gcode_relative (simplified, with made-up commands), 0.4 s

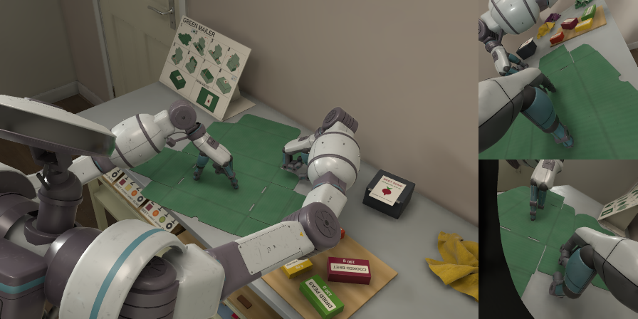R 888 -204 16, -18 -2 -98, 9 100 -4, 0, tips 24 29 134, 28 42 93, 8 50 80. L 743 14 20, 0 0 -100, -16 99 0, 81, tips 22 11 153, 22 -127 153, 9 -54 93. Base. Camera -271 -556 1059, 70 34 -63, 45 -89 2

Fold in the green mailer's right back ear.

T1 M100 (index) 1.1 3.3 -5.8
T2 G91 G1 X0.1 Y0.2 Z-22.0 A-0.2 B0.0 C-0.1 S80.7
